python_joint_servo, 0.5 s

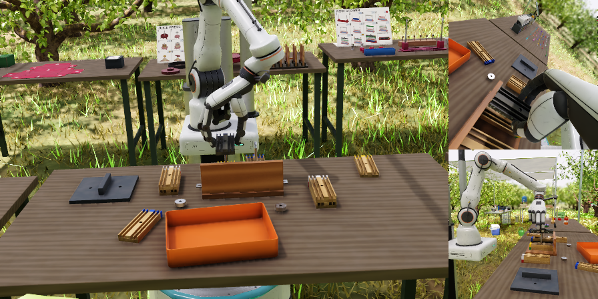R joints -25 11 108 -63 96 97, 522 73 149, 0 0 -100, 1 -100 0, 50, tips 22 31 176, 34 103 178, 9 103 178, -14 58 82, -30 59 74. Torso joints 482. Base. Camera 2033 118 667, -94 -3 -34, -2 100 -5
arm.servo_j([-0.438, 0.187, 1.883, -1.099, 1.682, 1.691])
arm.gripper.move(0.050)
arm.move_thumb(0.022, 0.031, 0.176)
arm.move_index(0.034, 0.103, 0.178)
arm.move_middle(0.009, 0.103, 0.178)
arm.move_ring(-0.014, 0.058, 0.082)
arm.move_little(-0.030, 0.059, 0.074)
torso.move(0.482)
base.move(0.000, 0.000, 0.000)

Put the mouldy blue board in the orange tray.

arm.servo_j([-0.439, 0.169, 1.858, -1.118, 1.733, 1.644])
arm.gripper.move(0.036)
arm.move_thumb(0.024, 0.052, 0.172)
arm.move_index(0.033, 0.091, 0.176)
arm.move_middle(0.008, 0.093, 0.175)
arm.move_ring(-0.014, 0.060, 0.080)
arm.move_little(-0.030, 0.059, 0.072)
